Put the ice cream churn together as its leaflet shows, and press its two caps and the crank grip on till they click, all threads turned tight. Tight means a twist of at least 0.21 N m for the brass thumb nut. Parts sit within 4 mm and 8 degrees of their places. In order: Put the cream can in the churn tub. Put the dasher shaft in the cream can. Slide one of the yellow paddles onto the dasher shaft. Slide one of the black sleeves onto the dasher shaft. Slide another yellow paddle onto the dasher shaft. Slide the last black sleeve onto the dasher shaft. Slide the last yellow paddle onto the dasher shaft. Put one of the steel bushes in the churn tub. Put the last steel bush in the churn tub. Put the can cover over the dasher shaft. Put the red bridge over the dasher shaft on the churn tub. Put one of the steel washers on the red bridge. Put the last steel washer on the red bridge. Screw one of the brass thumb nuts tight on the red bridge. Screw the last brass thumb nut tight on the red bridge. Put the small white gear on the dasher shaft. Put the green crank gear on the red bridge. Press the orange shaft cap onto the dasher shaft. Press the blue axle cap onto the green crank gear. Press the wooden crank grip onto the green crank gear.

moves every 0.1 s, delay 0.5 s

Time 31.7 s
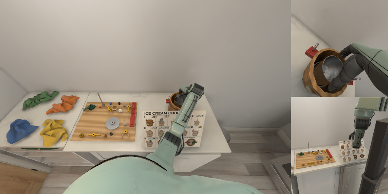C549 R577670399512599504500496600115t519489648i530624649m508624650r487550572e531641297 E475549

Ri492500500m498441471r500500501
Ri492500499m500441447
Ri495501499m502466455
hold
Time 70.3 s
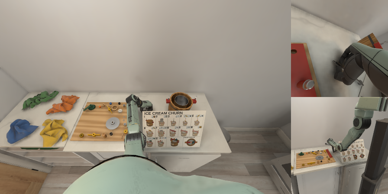C549 R504716397513598485582498558003t523540629i525572631m508553590r487548580e487646300 E475549

Rt500500499i500500499
Rt500502498i500498498m500500498r500500498
Rt500503498i500497498m500499496r500500496
R500500499
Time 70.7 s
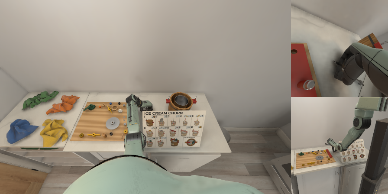C549 R504716397513598485582498558000t522542629i525566630m508553590r487548580e487646300 E475549

R500497499t501504499i501496499m500500496r500500496
R499493499500499500500m500500496r500500497
R496490498502496501500m500500496r500500497
R492491496503493502500t500502499i500498499m500500496r500501497
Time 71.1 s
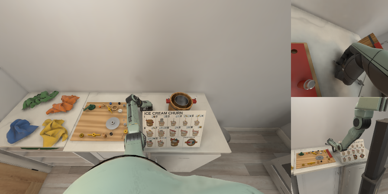C549 R504716397512598485582499558000t522543628i525566630m508553588r487548577e487646300 E475549

R489493494503491503500
R487494493504489503500m500501499r500501500
R486495492504488503500m500500501
R485495491503487503500
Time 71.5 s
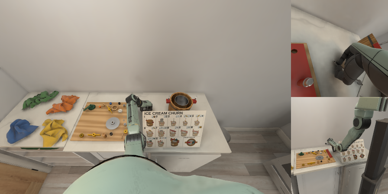C549 R503714396512598486580499560000t523543629i525565630m508552583r487548573e487648297 E475549

R483494490503486504500
R481494489502484503500t500503499i500497499
R480495488502484503500m500501499r500501499
R479496488501485503500t501504498i501496498m500501498r500501498
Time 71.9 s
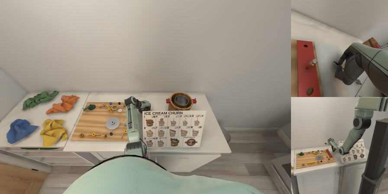C549 R498711393510599493569498572000t522543629i525565630m508553580r487550572e488654287 E475549

R479497488500485501500m500501497r500501497
R479499489500486500500m500500497
R479500489500487501500
R479500488500487501500t500503499i500497499
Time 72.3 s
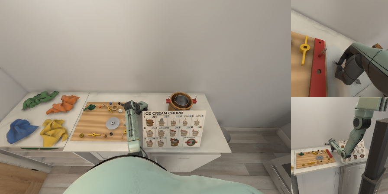C549 R489708389506600499551498586000t522543629i525565631m508553581r487550572e489659277 E475549

R479500488500488501500m500500502r500500501
R479501488500489500500r500499502
R481500490500490500500m500500503r500499503
R483501490499491501500
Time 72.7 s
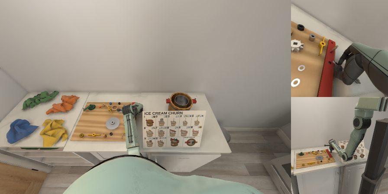C549 R480708384505600500531498595000t523543629i525565631m508553577r487551569e489661270 E475549

R489503494i501497498
R495505498500498500500t501504498
R499505499i501496497m500500499r500501499
Rt501505498m500500498r500501498
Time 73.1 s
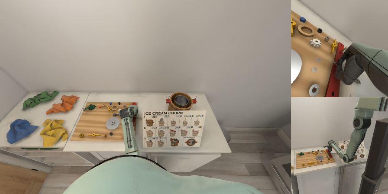C549 R471708379505600502514498599000t522543629i525565631m509553580r487550571e489662265 E475549

Ri501495497m500500497r500501497
Rm500501497
Rt501504498i501496498
Rt500501499i500499499m500500501r500500501
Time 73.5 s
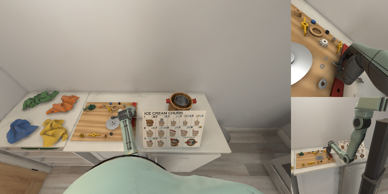C549 R468709377505600501509498600000t522543629i525565631m509553580r487550572e489663263 E475549

R500501501t500499500i500501500m500499502
hold
R500500500t500498500i500502500
R500493499
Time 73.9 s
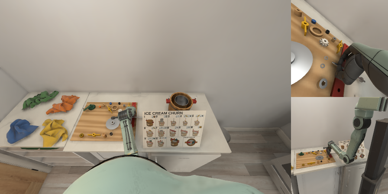C549 R468710377505600501509498600000t522544629i526565631m509554577r486551569e489663263 E475549

R498486498500500498500t500496500i499504500
R492480496499500493500t500493500i499508500m500500503r500499503
R486477494498500488500t500492500i498510500m500499507r500498506
R485480494499500487500t500495500m499500507r500498507
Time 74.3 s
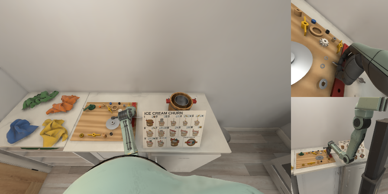C549 R468710377505600501509498600000t522542629i525566631m509553579r486551570e489663263 E475549

R489485495499500489500t500499500m499500506r500499506
R494492498m500500504
R498497500
hold
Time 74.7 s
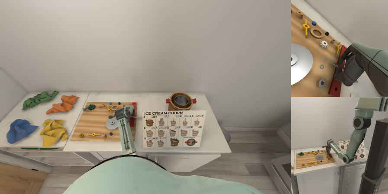C549 R465702375515599500509498600009t522535629i524575630m509553582r487550573e487662265 E475549

Rm500500501
hold
Rt501497505i499505507
Rt501484516i497519517r500500501
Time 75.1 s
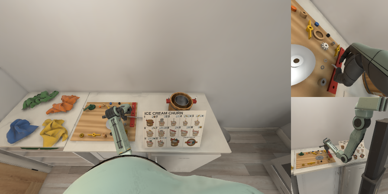C549 R462698374524597500509498600012t522534628i523578631m508552589r487549579e484661267 E475549

Rt499468519i496535517
Rt500461512i498534509
Rt498470503i500524500
Rt498485499
